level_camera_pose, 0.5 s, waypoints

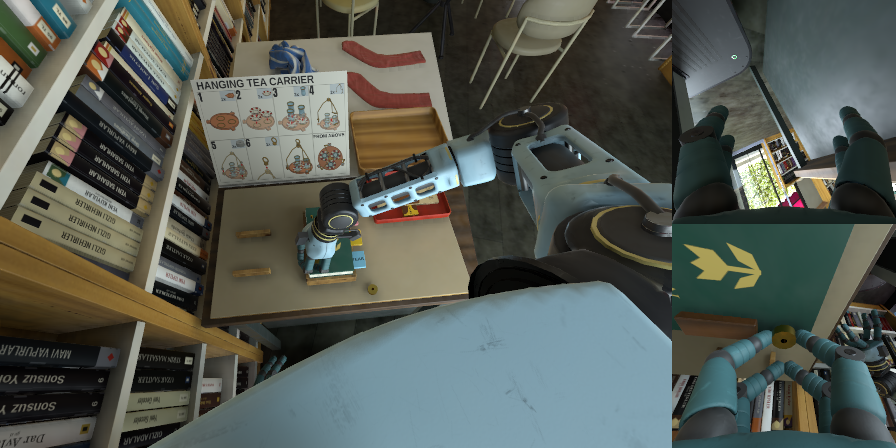R -67 650 272, -32 94 -8, 24 0 -97, 20, tips 18 -18 131, 19 18 131, -19 6 127, -19 -6 127. L -137 880 11, 52 66 54, -30 -46 84, 112, tips 19 66 131, 19 -66 131, -19 -66 131, -19 66 131. Base. Head -27 60. Camera 1529, 0 87 50, 100 0 0
R483663318468594492524500403020t500500500i500500500m500500500r500500500 L466720253552566554470454584112t500500500i500500500m500500500r500500500 B500500500 E500500

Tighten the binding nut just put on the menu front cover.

R485662322481594529416500446005t500514495i500479492m500493497r500507497 E500499
